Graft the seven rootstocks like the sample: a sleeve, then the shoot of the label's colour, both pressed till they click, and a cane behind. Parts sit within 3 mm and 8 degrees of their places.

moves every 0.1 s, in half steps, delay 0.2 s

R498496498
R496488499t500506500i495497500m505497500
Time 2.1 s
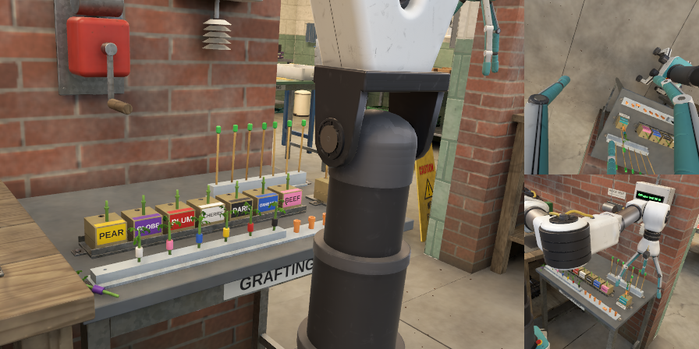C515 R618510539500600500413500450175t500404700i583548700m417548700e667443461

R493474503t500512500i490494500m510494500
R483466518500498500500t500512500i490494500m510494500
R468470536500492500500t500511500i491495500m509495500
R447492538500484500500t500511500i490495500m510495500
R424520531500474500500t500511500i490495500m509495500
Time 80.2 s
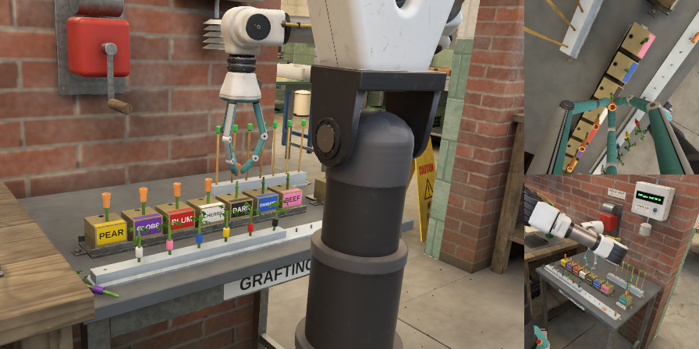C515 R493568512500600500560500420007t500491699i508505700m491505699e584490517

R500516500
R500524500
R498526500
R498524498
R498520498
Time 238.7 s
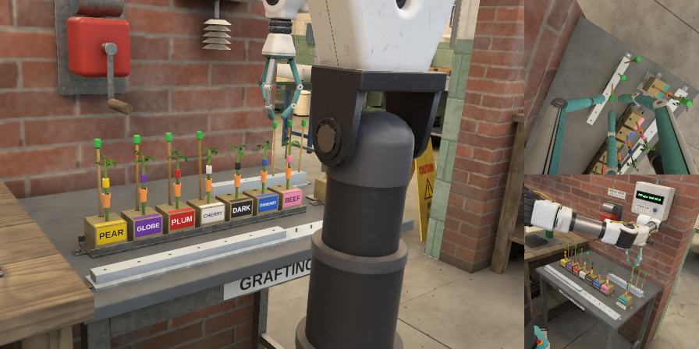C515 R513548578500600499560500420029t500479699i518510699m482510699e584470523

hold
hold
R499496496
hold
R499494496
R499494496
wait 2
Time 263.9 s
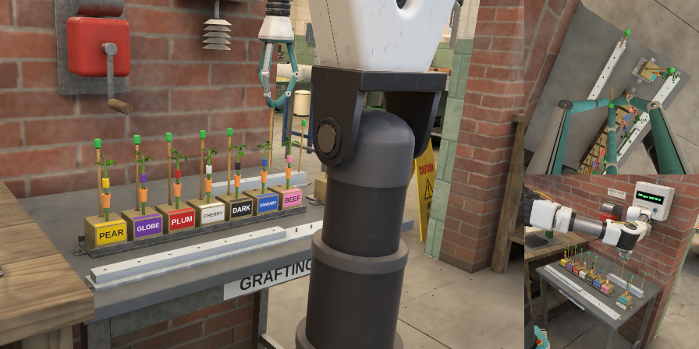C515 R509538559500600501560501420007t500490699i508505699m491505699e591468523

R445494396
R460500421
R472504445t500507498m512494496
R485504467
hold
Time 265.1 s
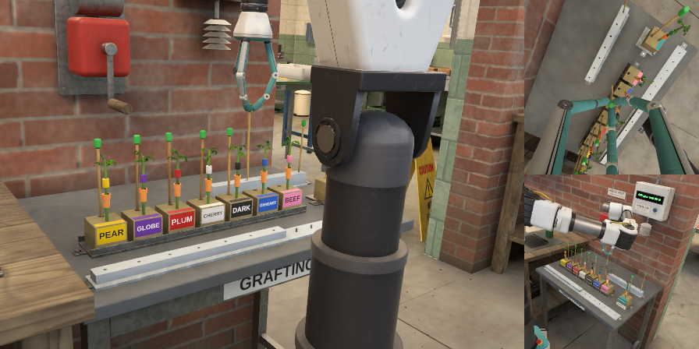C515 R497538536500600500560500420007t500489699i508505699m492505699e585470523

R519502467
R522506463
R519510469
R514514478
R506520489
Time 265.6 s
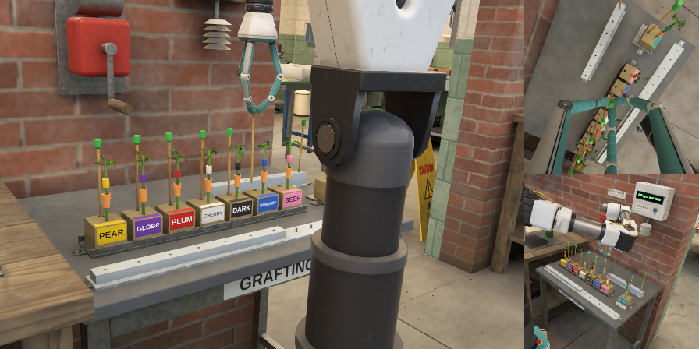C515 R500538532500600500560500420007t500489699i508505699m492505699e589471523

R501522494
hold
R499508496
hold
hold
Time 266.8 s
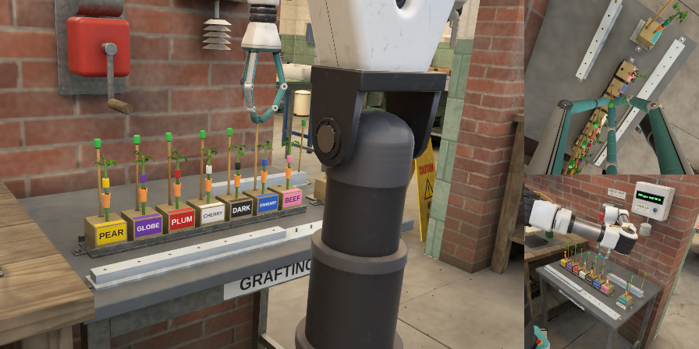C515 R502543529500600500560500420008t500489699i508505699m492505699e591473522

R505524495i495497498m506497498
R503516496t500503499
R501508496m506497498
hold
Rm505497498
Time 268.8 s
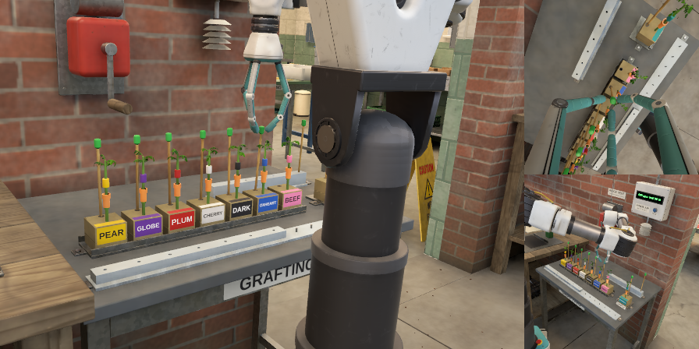C515 R503548529500600500560500420025t500480700i516509699m484509699e592475521

R548482596
R558494620m499500501e535478497
R565502631
R566506636
R568508638
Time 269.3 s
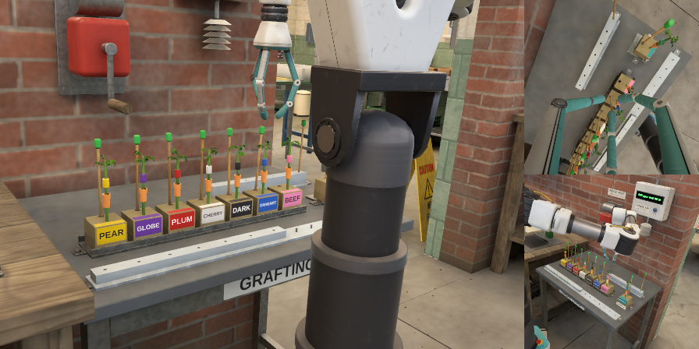C515 R508542539500600500560500420029t500479700i518510699m482510699e596471521

R570508638
R568508638
R566508636
R563510627
R556512610
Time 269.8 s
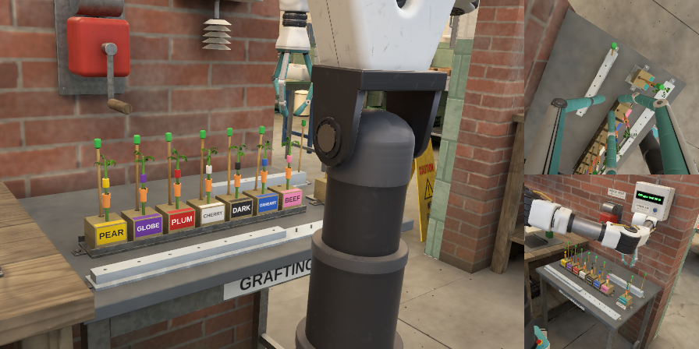C515 R523544569500600499560499420030t500479700i518510699m481510700e598469521

R543514586
R528518555
R514522528
R507518509
hold
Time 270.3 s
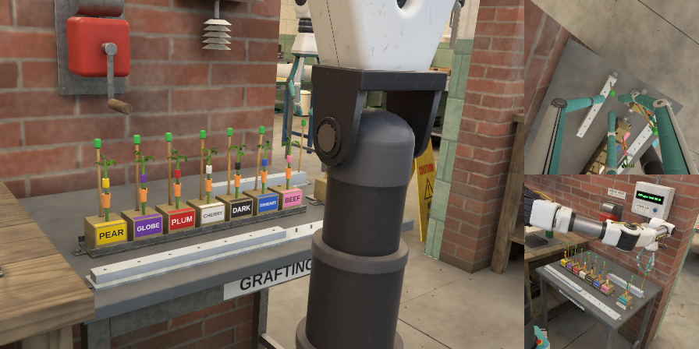C515 R533547590500600499560499420030t500479700i518510699m481510700e591468523

R500502498
hold
hold
R499510496t500503500i498499501m504498500
R499522496t500509500i493496501m508495500
R501526496t500504500i498499500m502499499
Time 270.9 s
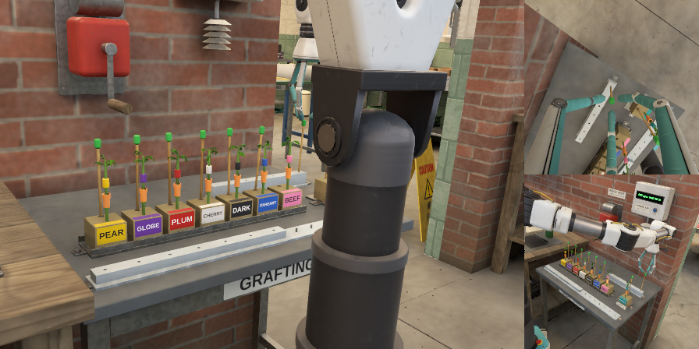C515 R534549592500600500560500420030t500479700i518510699m481510700e591469523

R501520496t500506498i493496497m508496497
Rt500503500i497498500m503499500
R499502496t500504500i496498500
Rt500503501i498499501m502499501
Rt500503499i496498499m504498499
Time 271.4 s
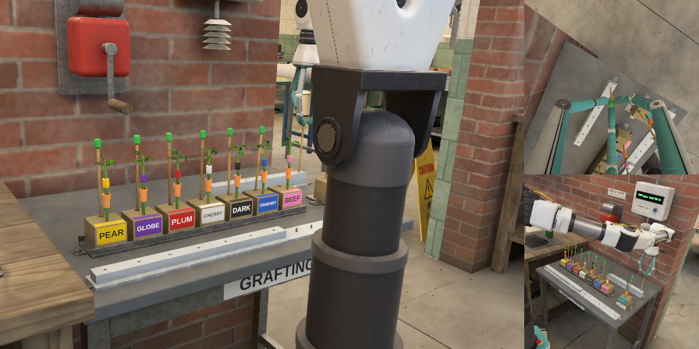C515 R534553592500600500560500420012t500487699i511506698m490506698e590471522

Rt500506498i491495497m509495497
R496498497t500509496i488493495m512493495
R496496497
R494492497
R495484495
R495474495
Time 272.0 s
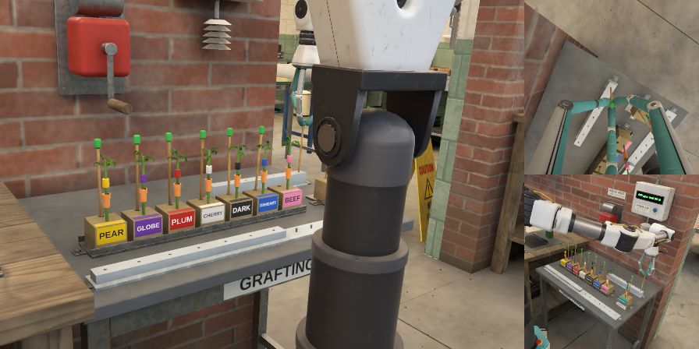C515 R533554592500600500560500420007t500491698i509505699m492505699e590471522

R497458495
R497444493
R494438485
R487440470
R473450439
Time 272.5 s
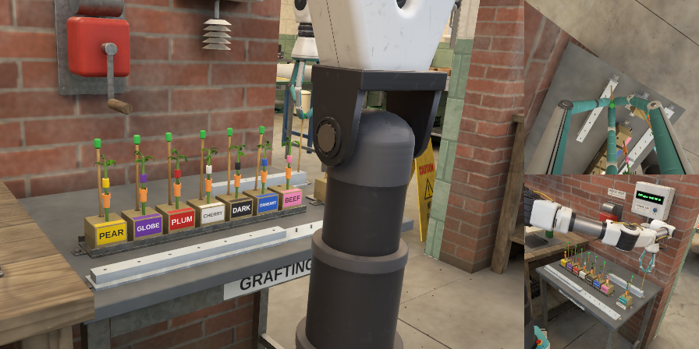C515 R533549592500600500560500420007t500491698i509505699m492505699e590469523

R458458408
R444468380
R438474365
R435480358
R435482358
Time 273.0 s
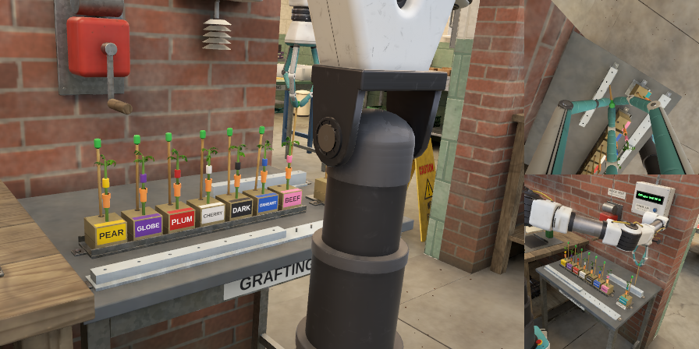C515 R526539578500600501560501420007t500491698i509505699m491505699e596466522

R440486367
R445490382
R459498411
R471502437
R483504463
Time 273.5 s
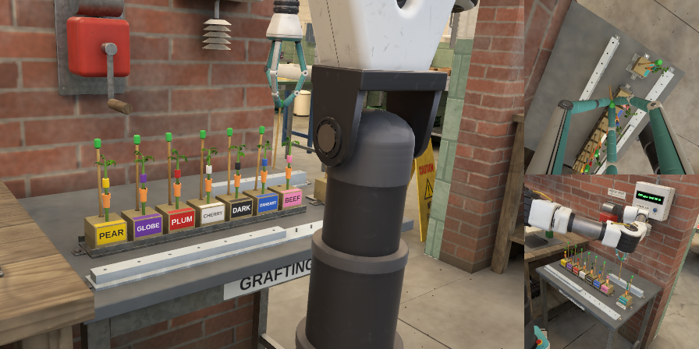C515 R514537553500600501560501420007t500491698i509505699m491505699e598467522

hold
hold
Rt500507498
hold
hold
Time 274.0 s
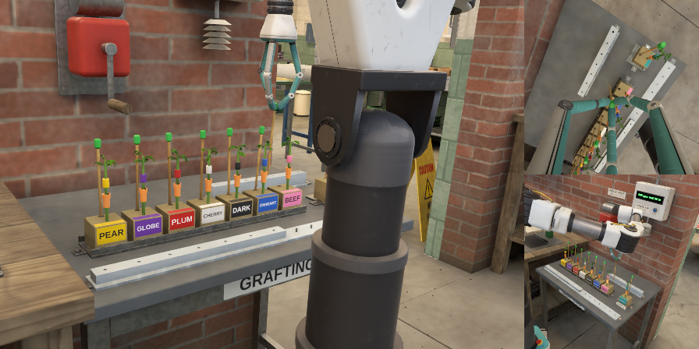C515 R512537547500600500560500420007t500491698i509505699m491505699e597468522

R503498492
R508498487
R516498478
R523500469
R530502462
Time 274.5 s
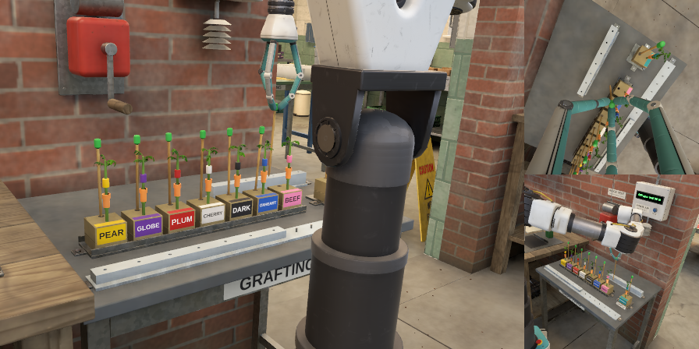C515 R512538546500600500560500420007t500490699i509505699m491505699e597469522

R533504459
R528508464
R518514474
R510520485
R503524492
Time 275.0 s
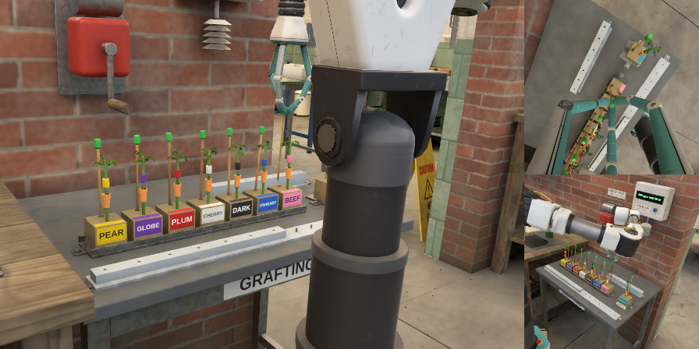C515 R517538541500600500560500420007t500490699i509505699m491505699e604469520

hold
hold
hold
hold
R492514501t500506498m510495496
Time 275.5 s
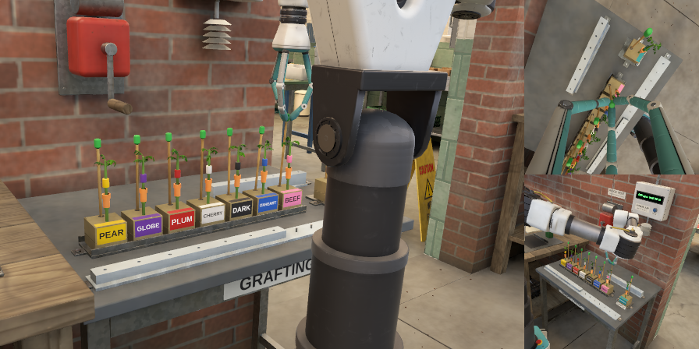C515 R519542539500600500560500420007t500490699i509505699m491505699e605470519

R485526504t500505499i491495496m508496497
R481536505t500504499i492495497m507496497
R483532503t500503499i493496497m507497497
R490524500i494496498m506497498
R496514499t500503499i494497498m506498498
R498506498m505498498
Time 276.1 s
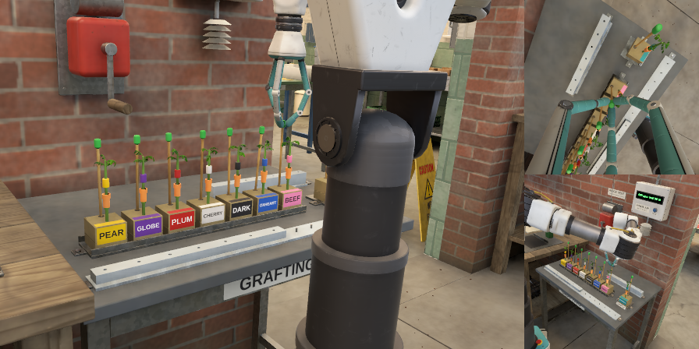C515 R516547540500600500560500420008t500490699i509505699m491505699e603473519

Ri494497498
Ri495497498
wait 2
R499502496t500501499i497499499m502499499
Rt500499500i499500500m500500501
Ri501500500m499500500
Rt500498500i502501500m499501500
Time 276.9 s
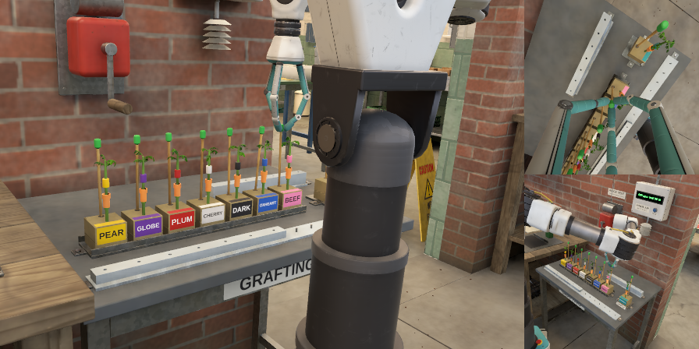C515 R516549540500600500560500420009t500489699i510505699m491505699e602473519

R500496498t500498500m498501499
R500492498t500497500i503502500m498502500
R500478498t500492500i507504500m493504500
R497464495i506504500
R490452488m495503500
R479450479i502502500
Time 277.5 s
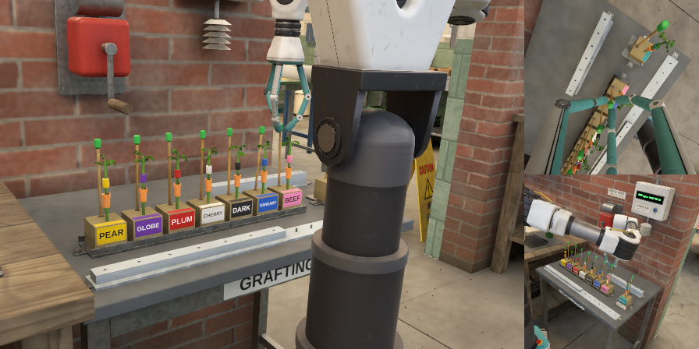C515 R516549540500600500560500420016t500485699i513506699m488507699e602473519

R461460462
R446474447
R440492442
R447506447e458506508
R465516464
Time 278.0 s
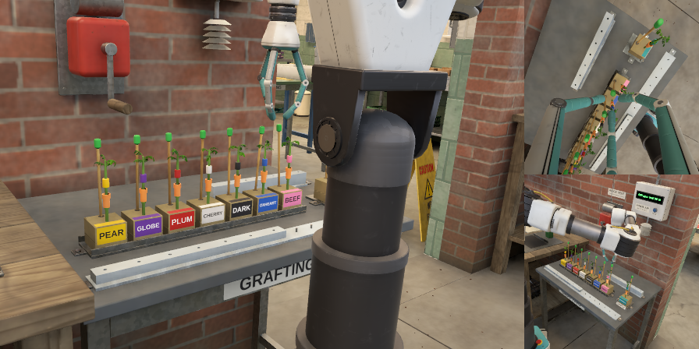C515 R513541537500600500560500420029t500479699i519510699m482511699e599471521

R481520479
R493516491
hold
hold
hold
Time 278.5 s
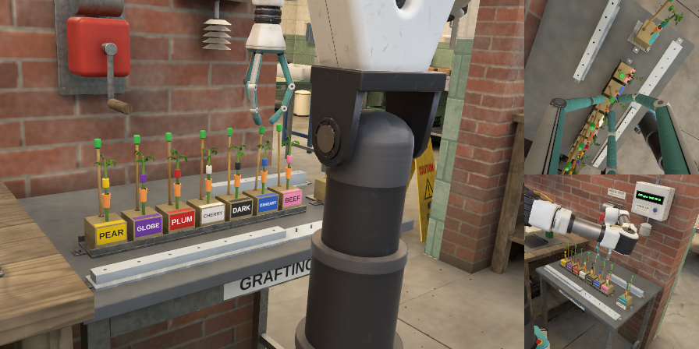C515 R505544530500600500560500420030t500479699i519511699m482511699e593473522

hold
R500512498t500501500i498499500m502499500
R500524500t500507500i494497500m507496500
R502526500t500511500i491495500m509494500
R500520500t500500501i499500500m501499500
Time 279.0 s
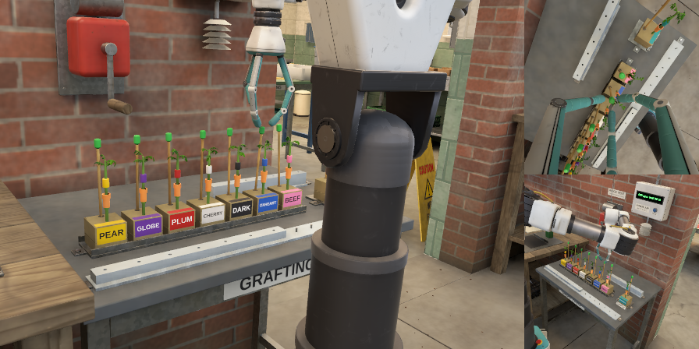C515 R505545530500600500560500420028t500480699i518510699m483510699e593473521

Rt500503499i494497498m506497498
Rt500502500i499499500m502499500
R499500496i498498501
Rt500498500i499499501m498501501
R499498492t500501499i498499499m503498499
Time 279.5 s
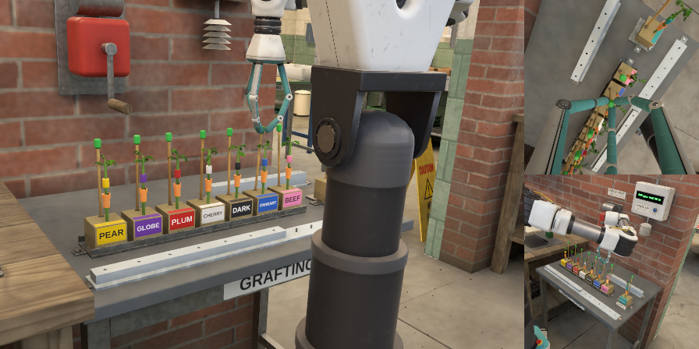C515 R505549530500600500560500420011t500488699i510506698m491506699e593475521

R498498490t500503499i496498498m504497498
R498500490t500505499m505497498
R497502493
Ri497498499
R496500497
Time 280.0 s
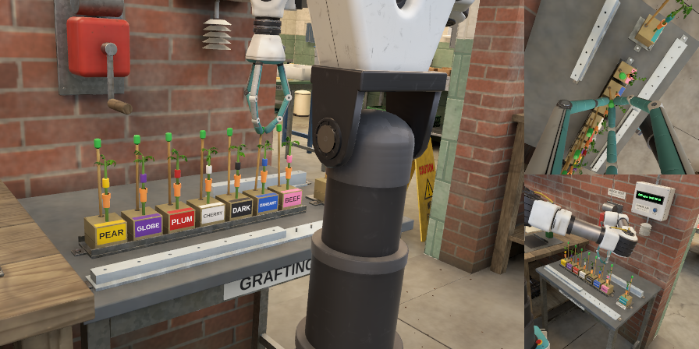C515 R505549529500600500560500420009t500488699i509505698m491505699e593475521

R488500498
R480500499
hold
R488500500i496498499m505497499
hold
hold
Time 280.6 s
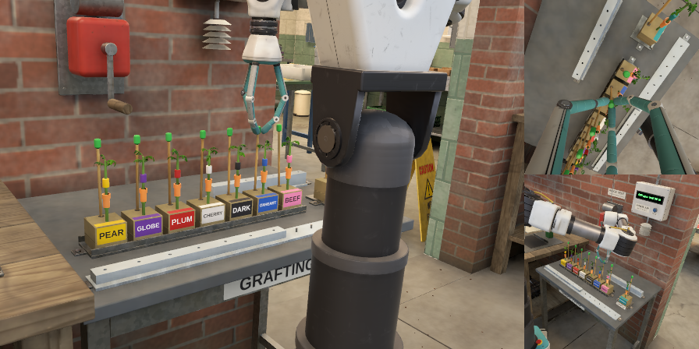C515 R503549529500600500560500420009t500489699i509505698m492505699e591475521

hold
Rt500502499i498499499m502498499
Rt500501500i499500500m500500499
Rt500499500i501501500m499501500
Rt500498500i502501500m499501500
Rt500497500i502501500m498501500
R499492496t500497500i503501500m497501500
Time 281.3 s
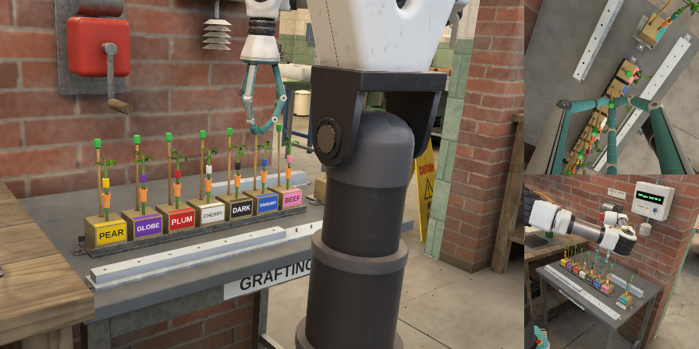C515 R502549529500600500560500420010t500488699i509506699m491506699e590475521

R499478496t500493500i506503500m492504500
R500462498i506503501
R507452505t500496501i505503501
R520450515t500498501m498501501
R541460533
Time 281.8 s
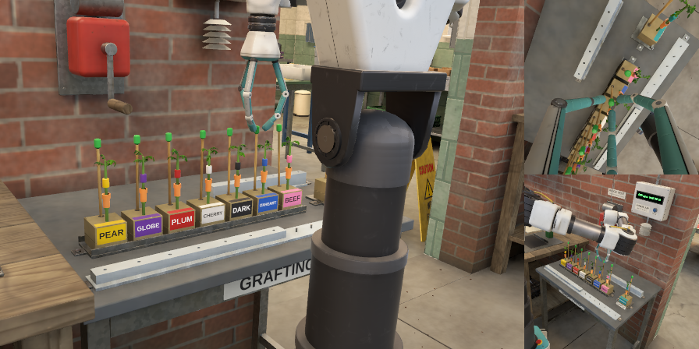C515 R502546529500600500560500420026t500480699i516509699m483510699e590474522

R562476546
R565492551
R558504543
R538516528
R520520513
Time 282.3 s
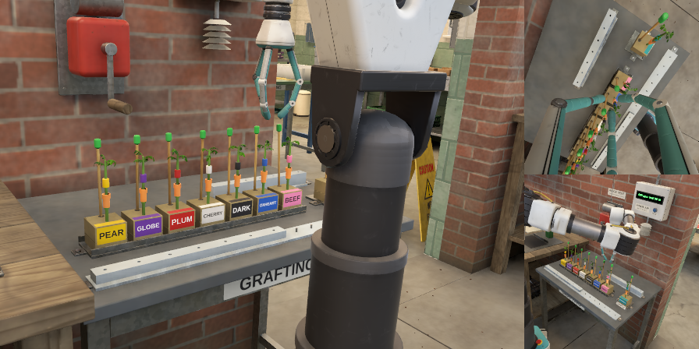C515 R511541537500600500560500420029t500479700i518510700m482511700e597471521

R507518505
hold
R498502498
hold
hold
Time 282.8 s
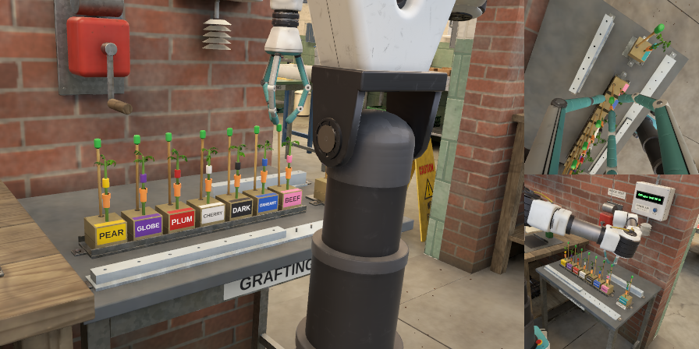C515 R515544540500600500560500420029t500479700i518510700m482511700e601471520

hold
R500510498t500503500i498499500m503498500
R500522498t500509500i493496500m508495500
R500528498t500502499i498499499m502498499
R498520498t500505499i493496498m507496498
R498512498t500503500i498499500m502499500
Rt500503501m503498501
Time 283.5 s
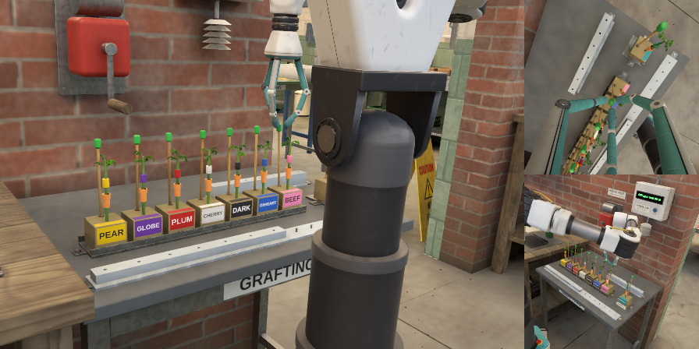C515 R515546540500600500560500420019t500484700i514508700m487508700e601473520

Rt500503501i498499501m502499501
R500498498t500501500i499499500m502499500
R502498498t500506498i494496498m507496497
R504498499i494497498
Ri494497498
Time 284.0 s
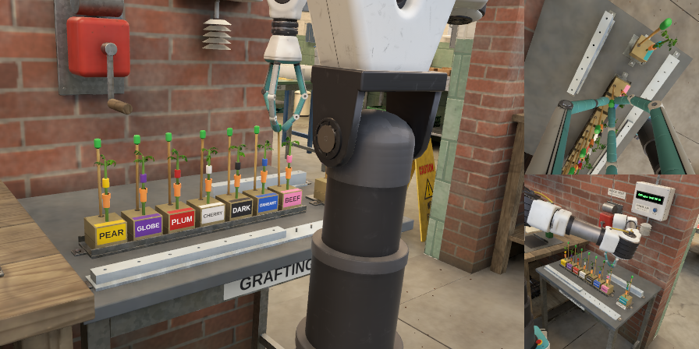C515 R515549540500600500560500420011t500488700i511506699m491505700e601473520

R502500498i494497498
hold
R500500498
R509500495
R519500495
R519500493
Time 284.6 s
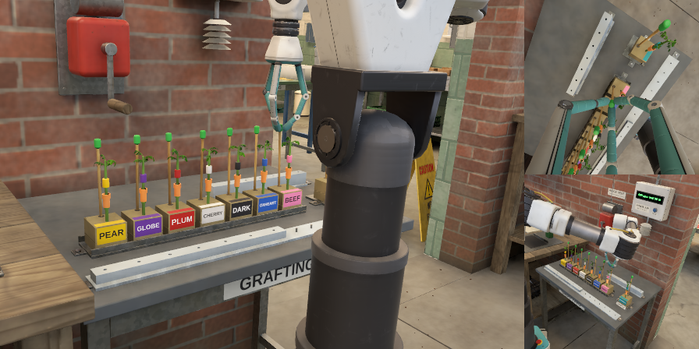C515 R515549540500600500560500420008t500489699i510506699m492505699e602473520

hold
hold
hold
hold
Rt500502499i497498499m502499499
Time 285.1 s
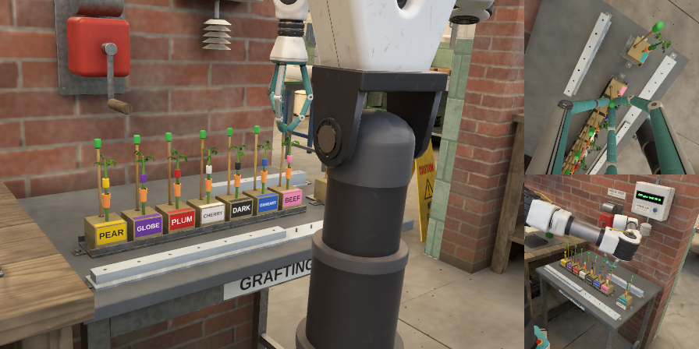C515 R518549540500600500560500420008t500489699i510506699m492505699e604473519

Rt500501500i500500501m500500501
Rt500499500i501501500m499500500
Rt500498500i501501500m499501500
R498496498t500497500i502501499m498501499
R498492498t500497500i502501500m498502500
R498474498t500492500i507504500m492505500
R501454496t500487500i512507500m487507500
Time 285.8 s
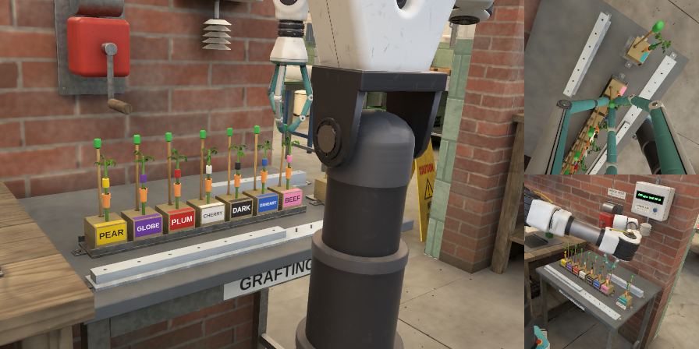C515 R518549540500600500560500420012t500488699i511507699m490506699e604473519

R511430483t500485500i513507500m486508500
R524416465i509505500
R544416436
R562424413m498501500
R570440400
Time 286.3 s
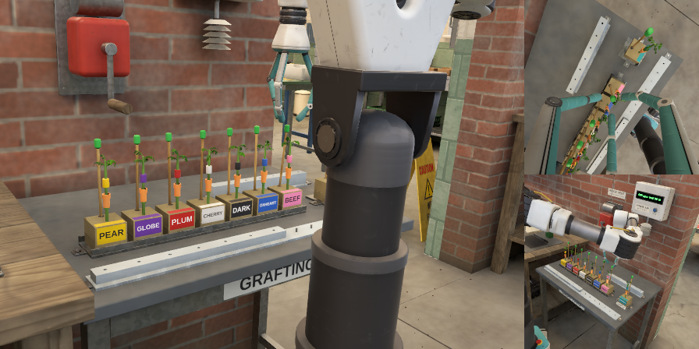C515 R519541538500600500560500420046t500470699i526515699m475515699e606470519

R570452404
R555466420e565476474
R539476441
R522484465
hold
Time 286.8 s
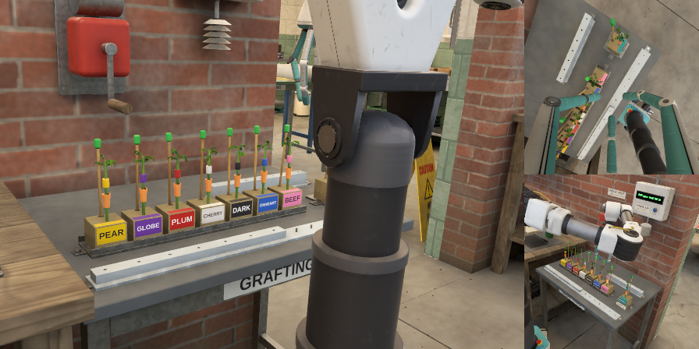C515 R531529522500600501560501420049t500469699i527516699m473516699e619465514

hold
hold
hold
R498488498t500502500i498499500m501499500
R493482503t500507500i493496500m506496500
R483488518t500501500i498499500m501499500
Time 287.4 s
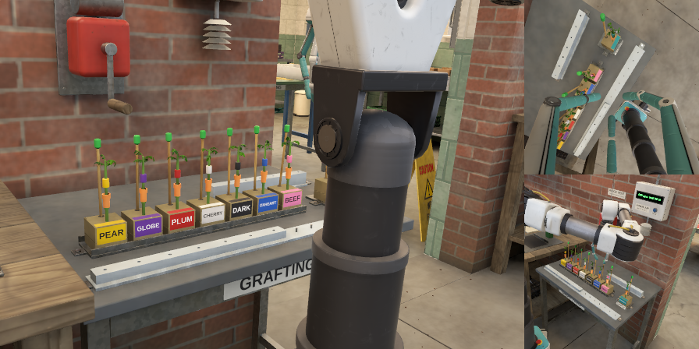C515 R534528518500600500560500420049t500469699i527516699m473516699e622463513

R470504536t500504499i494497499m506497499
R457528558t500503500i497499500m502499500
R446548573i496498501m503498501
R441562578t500503501i498499501m502499501
R444566576t500501500i497498499m503499500
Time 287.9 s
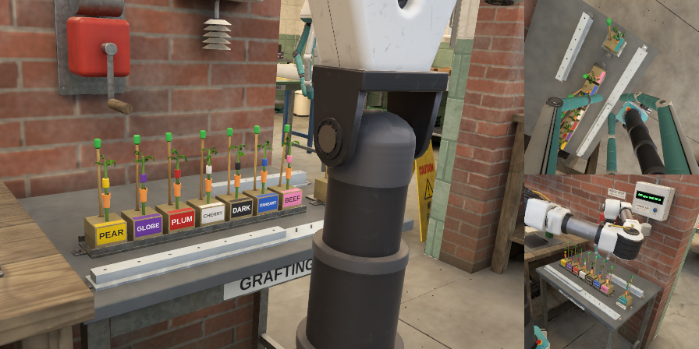C515 R531527523500600500560500420036t500475699i520512699m479512699e618464515

R452562563t500505499i493496498m507496498
R462552549t500501500i498498500m502499500
R477544529t500504499i496497499m505497499
R488534512t500498501i504502501m497501501
R495522503
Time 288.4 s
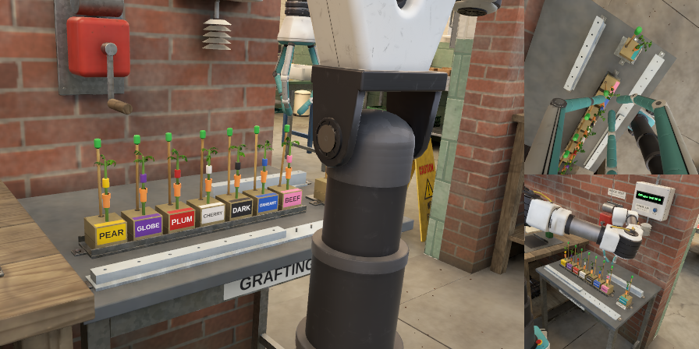C515 R521540537500600499560499420024t500480699i514509698m484509698e607469519

Rt500498501m497502501
hold
hold
hold
R500510498t500503500i498499500m502498500
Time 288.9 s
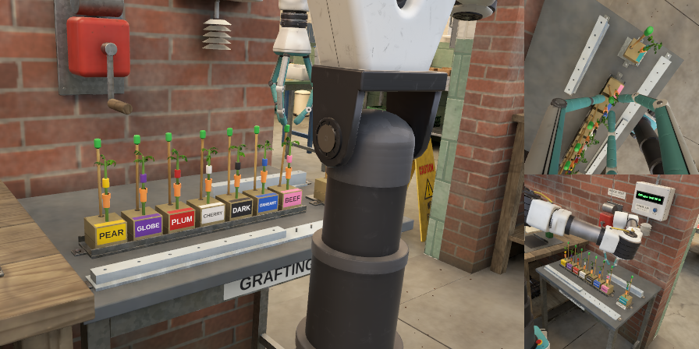C515 R519544539500600500560500420030t500479699i518510699m482511699e606471519

R500522498t500508500i493496500m507496500
R500526498t500501500i498499500m502499500
R498520498t500505498i493496498m507496498
R498510498t500502500i498499500m502499500
Rt500504500i497498500m504498500
Rt500502501i498499501m502499501
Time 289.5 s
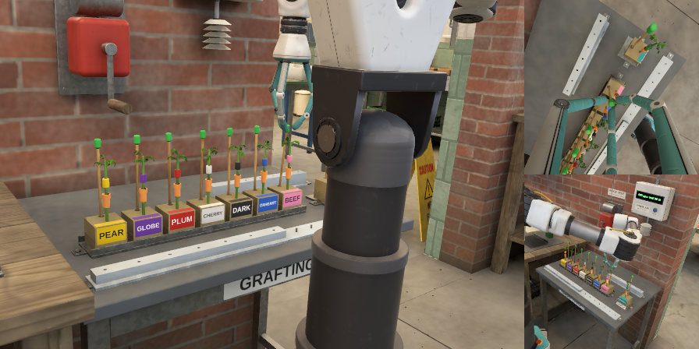C515 R519548539500600500560500420019t500483699i514508699m486508699e606472518

Rt500504500i497498500m503498500
R498498500t500503499i496498499m504498499
Rt500504499i495497498m506497498
R496500501t500505499i494496498m506496498
R498500500i494497498
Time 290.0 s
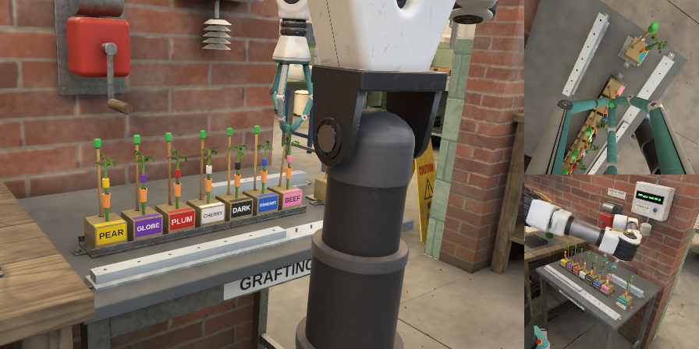C515 R519549539500600500560500420009t500488699i510505699m491506699e606473518

hold
R498500498
R488500498
R480500499
R480500499
R486500500
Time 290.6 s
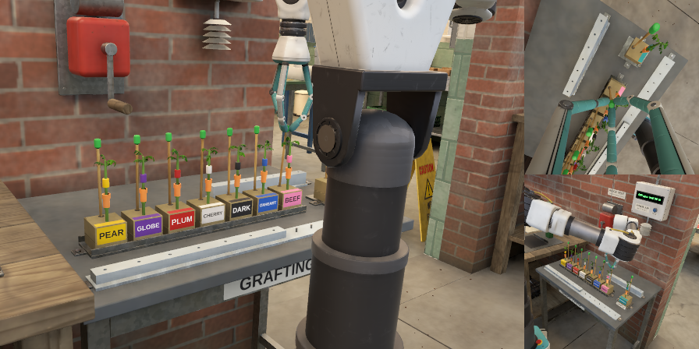C515 R519549540500600500560500420008t500489699i509505699m491505699e605473519

hold
hold
hold
R498502498t500502499i497498499m503498499
Rt500501500i500500501m500500501
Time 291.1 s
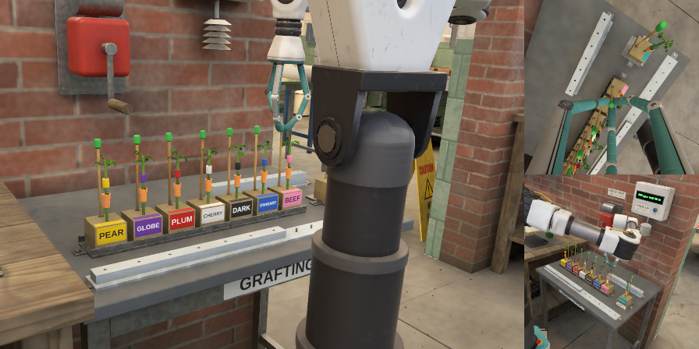C515 R516549540500600500560500420008t500489699i509505699m491505699e603473519

Rt500499500i501501500m499501500
Rt500498500i501501500m499501500
R501496496t500497500i502501499m498501499
R501492496t500497500i502501500m498501500
R501474496t500492500i507504500m493504500
R501454496t500487500i512507500m488507500
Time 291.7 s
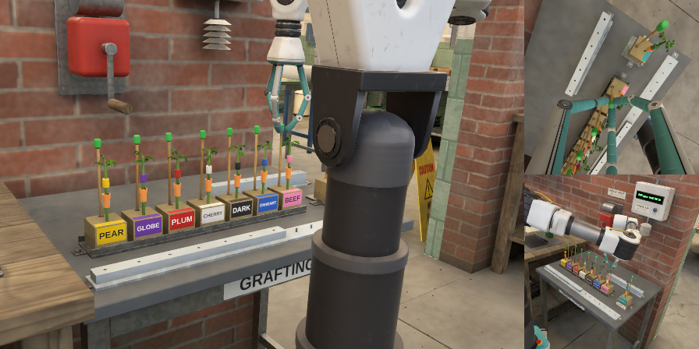C515 R516549540500600500560500420012t500487699i511507699m489506699e603473519

R509430483t500485500i514508500m486508500
R522416465
R544416436
R562424413
R572440400
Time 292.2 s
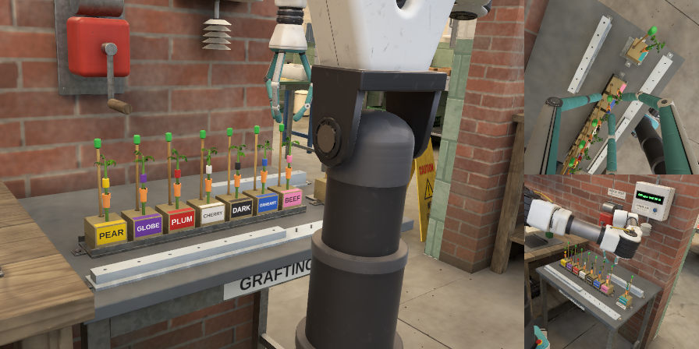C515 R517541539500600500560500420047t500470700i525515699m475515700e604470519

R570452404e577472472
R557466422
R539474443
R522484465
hold
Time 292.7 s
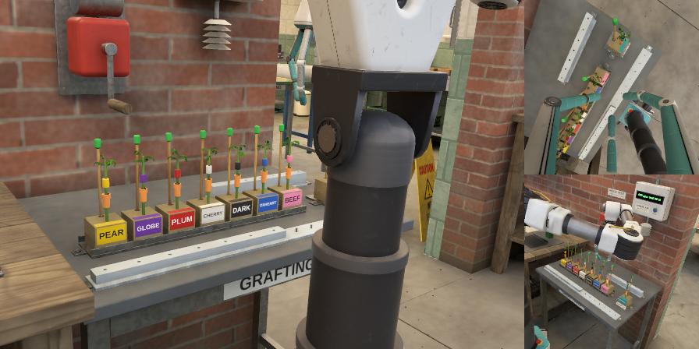C515 R529530524500600501560501420049t500469700i527516699m473516700e618465515

hold
hold
R499498496
hold
hold
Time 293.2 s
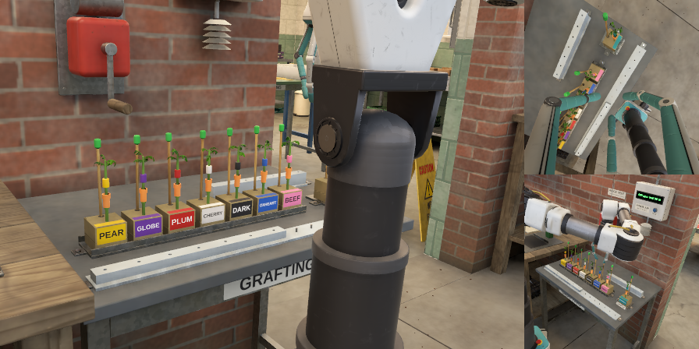C515 R533528518500600500560500420049t500469700i527516699m473516700e621464514

hold
hold
hold
hold
hold
